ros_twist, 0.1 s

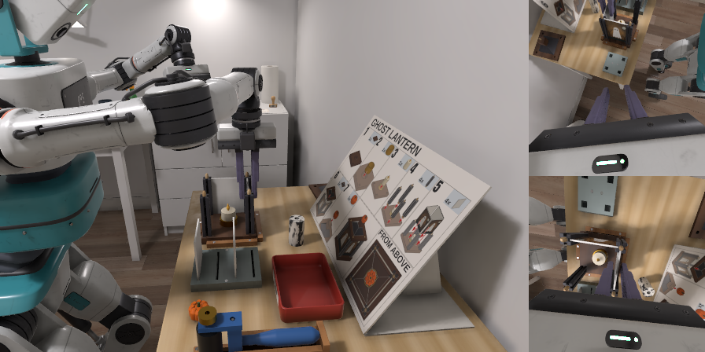R 485 -43 100, 0 0 -100, 99 -14 0, 18. L 390 253 204, 13 -39 -91, -95 -31 0, 36. Camera 353 -786 469, 21 89 -40, 97 -23 0

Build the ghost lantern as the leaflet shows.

right_twist: {linear: {x: -0.001, y: 0.000, z: 0.038}, angular: {x: 0.00, y: 0.00, z: 0.00}}
right_gripper: {position: 0.018}
left_twist: {linear: {x: 0.000, y: 0.000, z: 0.000}, angular: {x: 0.00, y: 0.00, z: 0.00}}
left_gripper: {position: 0.036}
